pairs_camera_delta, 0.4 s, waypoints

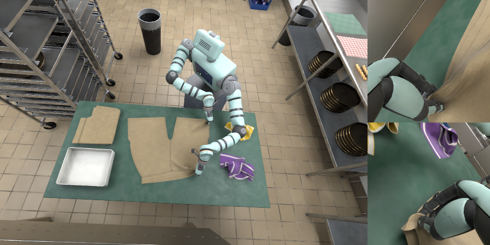R 187 -5 1247, -7 43 90, 20 89 -41, 0, tips 14 38 101, 18 49 105, 3 44 104. L 87 329 1094, -7 43 90, 24 -87 43, 0, tips 13 -28 105, 18 -41 105, 4 -40 105. Base. Camera 1147, 7 -43 -90

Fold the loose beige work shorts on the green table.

R: position x=-6 y=-16 z=-32 rotation rx=+0.2 ry=-0.5 rz=-0.9 thumb thumb_x=+2 thumb_y=+23 thumb_z=-13 index index_x=-2 index_y=-21 index_z=-11 middle middle_x=+1 middle_y=-9 middle_z=-5 | L: position x=-2 y=-7 z=-18 rotation rx=+0.0 ry=+0.0 rz=+0.2 grip=-1 thumb thumb_x=+4 thumb_y=-35 thumb_z=-18 index index_x=-4 index_y=+22 index_z=-13 middle middle_x=+1 middle_y=+12 middle_z=-7 | base forward=-1 left=+1 turn_left=-0.1
